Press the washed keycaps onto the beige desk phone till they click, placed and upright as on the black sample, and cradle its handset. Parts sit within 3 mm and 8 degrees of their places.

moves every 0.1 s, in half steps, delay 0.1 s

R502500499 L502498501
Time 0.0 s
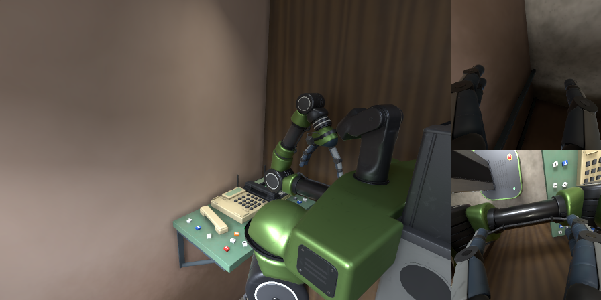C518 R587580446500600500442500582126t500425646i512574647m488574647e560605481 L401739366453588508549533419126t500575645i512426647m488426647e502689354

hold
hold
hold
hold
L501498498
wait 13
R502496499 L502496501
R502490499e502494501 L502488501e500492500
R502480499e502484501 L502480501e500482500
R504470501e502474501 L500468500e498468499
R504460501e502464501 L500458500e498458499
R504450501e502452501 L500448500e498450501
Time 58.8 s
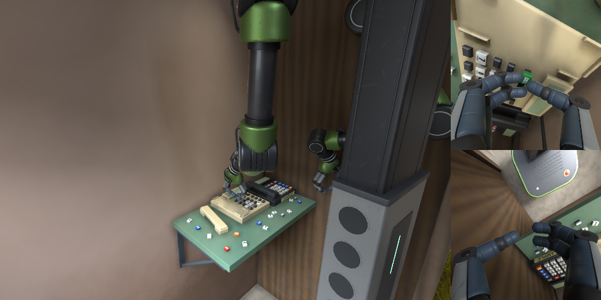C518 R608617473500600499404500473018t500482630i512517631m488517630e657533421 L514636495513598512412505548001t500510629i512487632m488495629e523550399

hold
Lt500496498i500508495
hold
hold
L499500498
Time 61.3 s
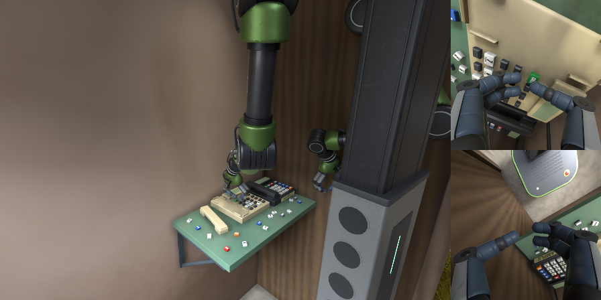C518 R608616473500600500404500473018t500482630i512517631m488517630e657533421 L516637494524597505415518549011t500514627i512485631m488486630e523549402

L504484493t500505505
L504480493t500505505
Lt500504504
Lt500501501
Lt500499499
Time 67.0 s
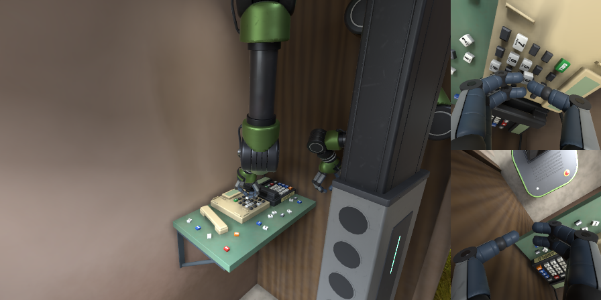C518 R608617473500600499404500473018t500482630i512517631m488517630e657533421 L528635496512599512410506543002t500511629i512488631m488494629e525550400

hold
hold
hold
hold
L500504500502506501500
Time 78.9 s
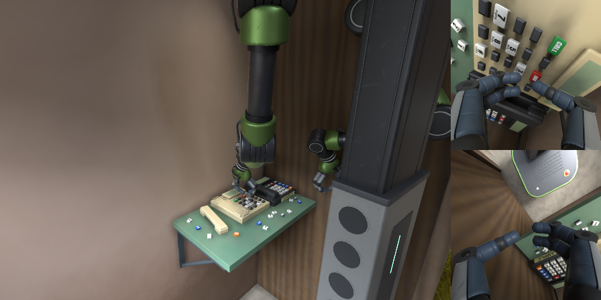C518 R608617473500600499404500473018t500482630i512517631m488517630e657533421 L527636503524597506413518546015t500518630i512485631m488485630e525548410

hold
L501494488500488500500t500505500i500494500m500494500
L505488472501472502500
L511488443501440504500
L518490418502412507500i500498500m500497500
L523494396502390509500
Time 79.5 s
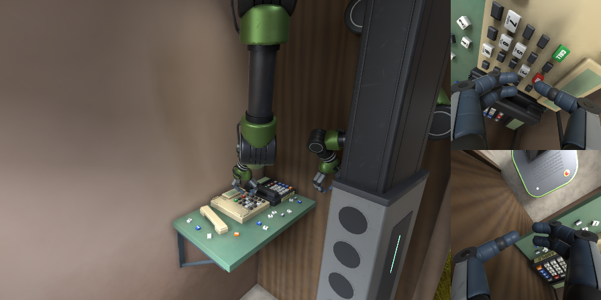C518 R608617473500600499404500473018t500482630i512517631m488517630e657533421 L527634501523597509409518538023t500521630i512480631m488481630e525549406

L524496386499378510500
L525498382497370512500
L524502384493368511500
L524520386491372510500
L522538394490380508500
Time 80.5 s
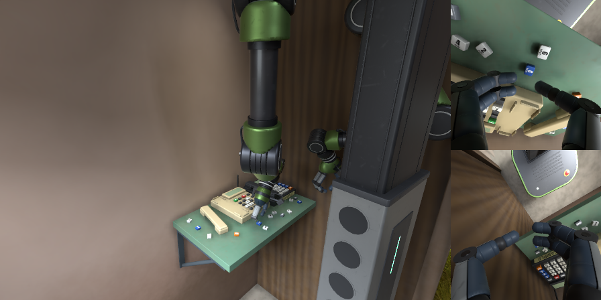C518 R608617473500600500404500473018t500482630i512517631m488517630e657533421 L535642462487598514454506411026t500522630i512479631m488479630e526550396

hold
hold
L501510498t500495500i500504500m500504500
L501520498500498500500i500505500m500505500
L501522498t500495500i500505500
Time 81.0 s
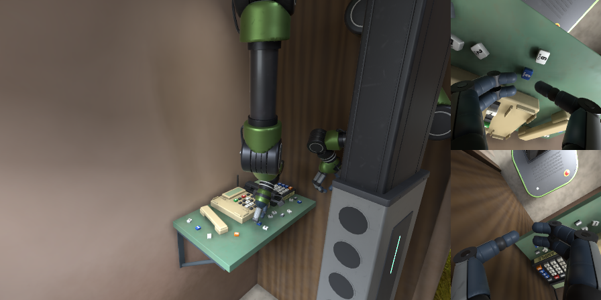C518 R608617473500600499404500473018t500482630i512517631m488517630e657533421 L535644461487598511460505409024t500521630i512480631m488479630e526550397

L501518498t500495500i500505500m500505500
Lt500495500i500505500m500505500
Lt500495500i500505500m500505500
Lt500495500i500505500m500505500
Lt500499500i500501500m500505500
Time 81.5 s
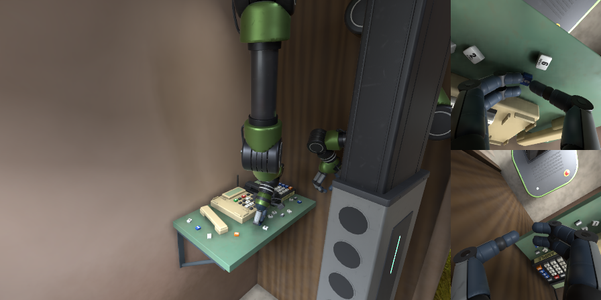C518 R608617473500600499404500473018t500482630i512517631m488517630e657533421 L535647461487598511460505408009t500513630i512487631m488487630e527550399

Lm500505500
Li500500499m500505500
Lm500505500
Lt500497498i500503498m500500499
Lt500496498i500504499m500500499
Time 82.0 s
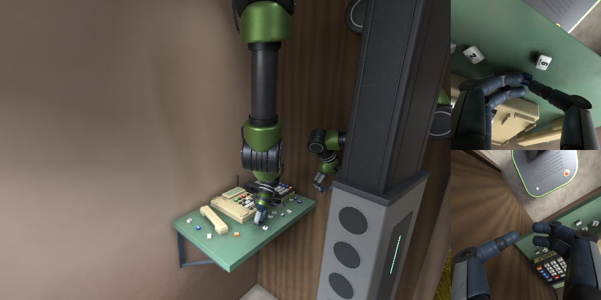C518 R608617473500600499404500473018t500482630i512517631m488517630e657533421 L535647461487598511460505408004t500512630i512487631m488494631e527550399

hold
hold
L498498499t500497499i500505498
L499492502502502501500t500496498m500501499
L501470511502512501500i500506497
L505444522500530500500
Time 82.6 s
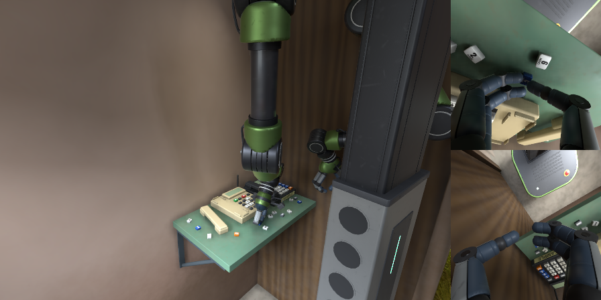C518 R608617473500600499404500473018t500482630i512517631m488517630e657533421 L535646461487598511460505409002t500510629i512487632m488494629e527550398

L507428543500560500500t500495497m500501499
L510428565500588500500
L513448582500612500500
L517470593500624500500
L516488597500632500500
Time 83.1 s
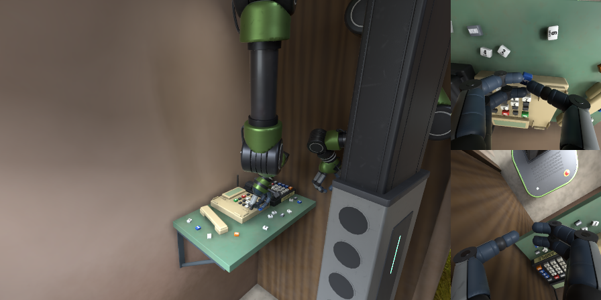C518 R608617473500600500404500473018t500482630i512517631m488517630e657533421 L537634473495598517420506440001t500510629i512487632m488495628e527550397

L515496599501634502500
L516502597501630502500
L513506590501622502500
L512510571502598501500
L507510552504572501500
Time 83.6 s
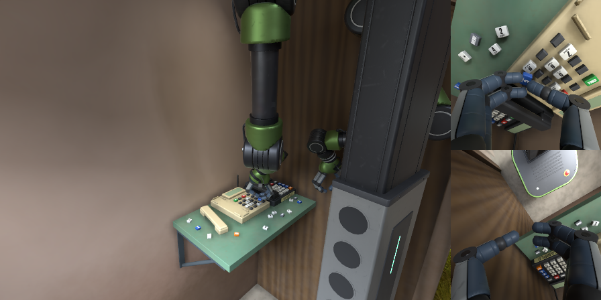C518 R608617473500600499404500473018t500482630i512517631m488517630e657533421 L541634490508599514402506517001t500510629i512487632m488495628e528549402

L504508530504542499500
hold
hold
hold
hold
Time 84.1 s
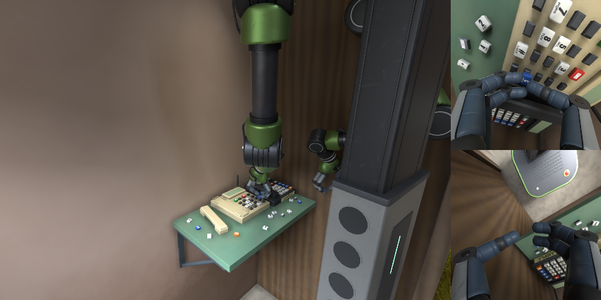C518 R608617473500600499404500473018t500482630i512517631m488517630e657533421 L542635497513598512412505548001t500510629i512487632m488495628e528549405

L499504498
L498510499500500500500
L498512499
L498512499
hold
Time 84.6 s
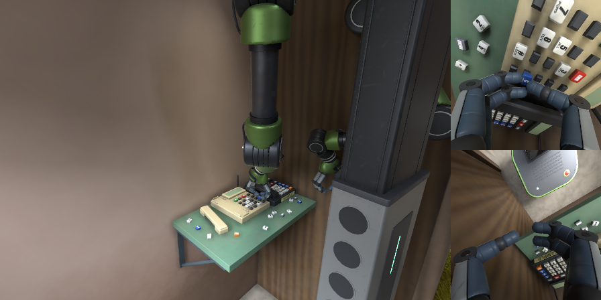C518 R608617473500600499404500473018t500482630i512517631m488517630e657533421 L542637497513598512412505548001t500510629i512487632m488495628e528549405

hold
hold
L499500498
hold
hold
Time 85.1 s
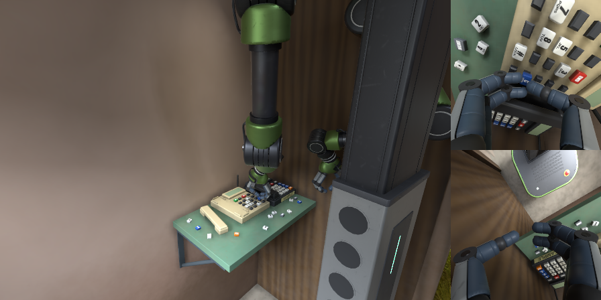C518 R608617473500600500404500473018t500482630i512517631m488517630e657533421 L542637497513598512412505548001t500510628i512487631m488495628e528549405

hold
L499502498
L499504498500502500500
hold
hold
hold
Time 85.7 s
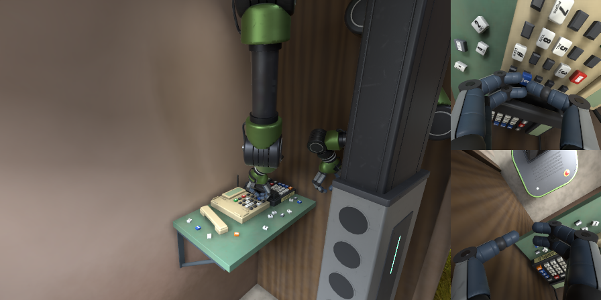C518 R608617473500600500404500473018t500482630i512517631m488517630e657533421 L542637497513598512413505548001t500509628i512486631m488495628e528549405

L501504498t500497499i500506497
L500500500t500499500i500502499
L498492499496500493500t500501500i500499500m500499500
L501482498493502488500t500502500i500498500m500498500
L510480492491502481500t500504500i500496500m500496500
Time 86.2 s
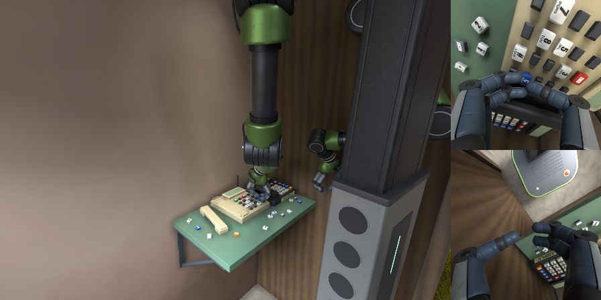C518 R608617473500600499404500473018t500482630i512517631m488517630e657533421 L542637497514598511413507548002t500510629i512486632m488495628e528549405

L520488487491504481500t500505500m500492501
L518510486491502485500i500500499
L511528490t500503501m500494502
L505532495
hold
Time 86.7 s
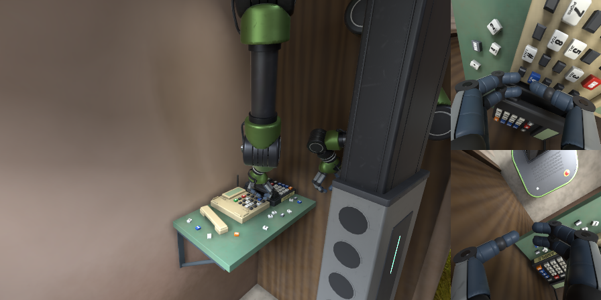C518 R608617473500600500404500473018t500482630i512517631m488517630e657533421 L545637496524597505415518549011t500514627i512484631m488487630e528549406

L502502494t500503503
L502484494t500505504
L502480494t500505505
L501484496t500505504
Lt500501501
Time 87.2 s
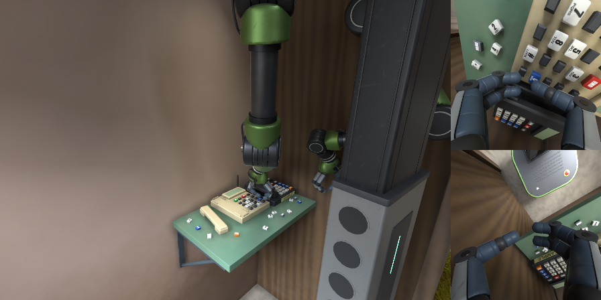C518 R608617473500600499404500473018t500482630i512517631m488517630e657533421 L545636495524597505415519549014t500517630i512485631m488486630e528549405

Lt500499499
hold
hold
L499494487502486501500t500505499i500494500m500493500
L497488472501468502500
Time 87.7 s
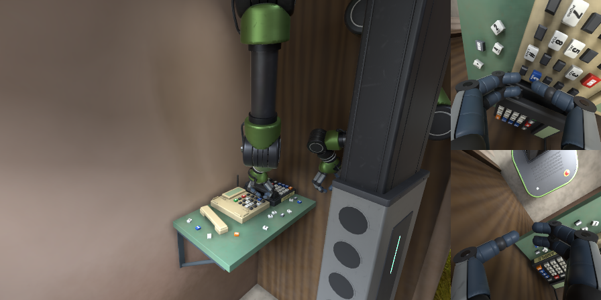C518 R608617473500600499404500473018t500482630i512517631m488517630e657533421 L545636495524597505415519549014t500517630i512484631m488486630e527549405

L496488443503436505500i500495500
L494488420502406507500t500502500
L492494397502380509500
L489496385499364510500
L488498381497356512500
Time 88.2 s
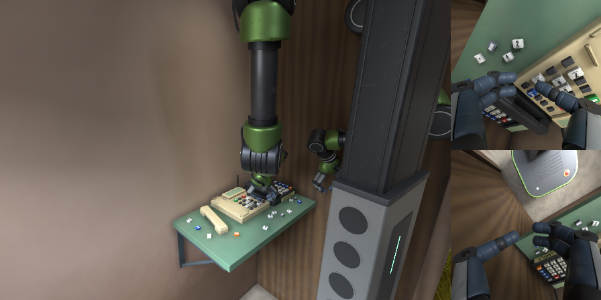C518 R608617473500600499404500473018t500482630i512517631m488517630e657533421 L544634484517597516401516506026t500522629i512479631m488479630e526550396

L487502383493354511500
L489520385489360510500
L489538394490370508500
L490552413490394506500
L492556436491422504500
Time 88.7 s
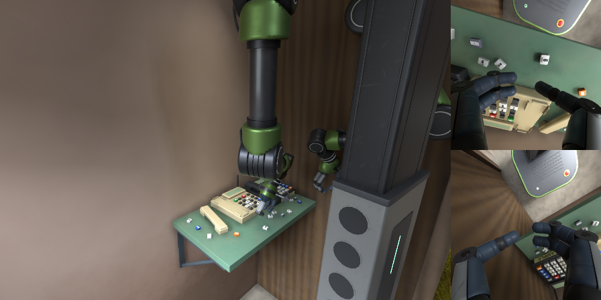C518 R608617473500600499404500473018t500482630i512517631m488517630e657533421 L541637460490598517446509416026t500522629i512479631m488479630e525551391

L496542462494454500500
hold
hold
hold
hold
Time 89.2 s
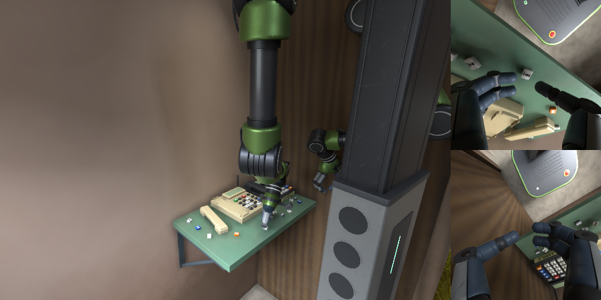C518 R608617473500600500404500473018t500482630i512517631m488517630e657533421 L540643453485598510470505405026t500522629i512479631m488479630e525551392

L501510498t500496500i500504500m500504500
L501518498t500495500i500505500m500505500
L500522500i500505500
L500518500t500495500i500505500m500505500
Lt500495500i500505500m500505500
Lt500495500i500505500m500505500
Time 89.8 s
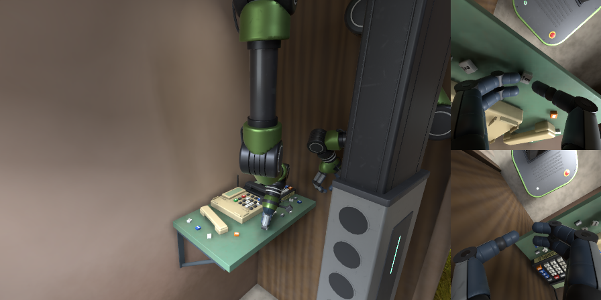C518 R608617473500600500404500473018t500482630i512517631m488517630e657533421 L541647453486598510470505405015t500517629i512484631m488484630e526550394

Lt500495500i500505500m500505500
Lt500495500i500505500m500505500
Lt500501500i500500499m500505500
Li500500499m500505500
Lm500505500
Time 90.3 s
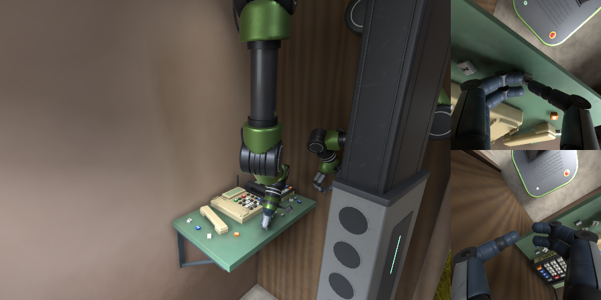C518 R608617473500600500404500473018t500482630i512517631m488517630e657533421 L541647453486598510470505405005t500512630i512488632m488491630e526550394

Lt500497499i500503499m500500499
L500500500t500495498i500504499m500500499
Lt500495498
hold
Li500505498
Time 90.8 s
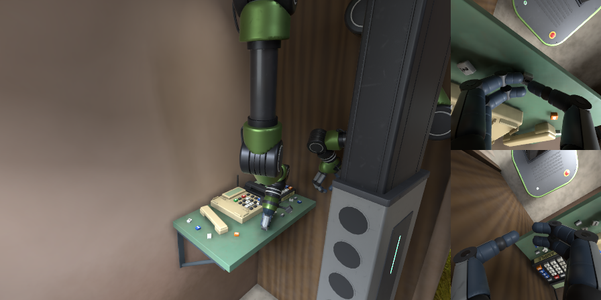C518 R608617473500600500404500473018t500482630i512517631m488517630e657533421 L541647453486598510470505405003t500511629i512488631m488494630e526550394

Lt500496498i500505497
L500498500i500506497m500501499
L498482506500506500500
L496454515500520500500
L492434537500546500500
L486424562500578500500
